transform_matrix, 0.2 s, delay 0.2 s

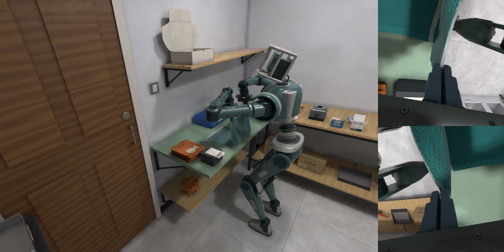R 291 -83 230, -20 0 -98, 98 0 -20, 2. L 291 164 230, -22 1 -98, -98 0 22, 3. Base. Camera -310 1306 806, 60 -67 -43, -76 -65 -7
right matrix: -0.002 0.980 -0.198 0.291 1.000 0.001 -0.003 -0.083 -0.003 -0.198 -0.980 0.230; gripper: 0.002
left matrix: 0.001 -0.976 -0.217 0.291 -1.000 -0.003 0.012 0.164 -0.012 0.217 -0.976 0.230; gripper: 0.003
base: 0.000 0.000 0.000

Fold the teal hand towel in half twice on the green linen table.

right matrix: -0.001 0.990 -0.138 0.359 1.000 0.000 -0.007 -0.080 -0.007 -0.138 -0.990 0.167; gripper: 0.000
left matrix: 0.001 -0.988 -0.157 0.358 -1.000 -0.003 0.011 0.168 -0.012 0.157 -0.987 0.166; gripper: 0.000
